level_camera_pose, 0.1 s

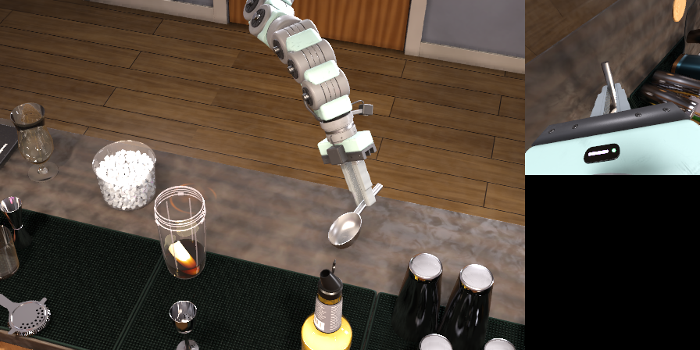R 204 1266 1220, 34 82 -46, 69 -55 -47, 14. Base. Camera 1361, -1 70 72, 100 1 0
R551816555534582454569445453014 B500500500

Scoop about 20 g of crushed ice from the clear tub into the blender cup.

R544813556535580452556441442000
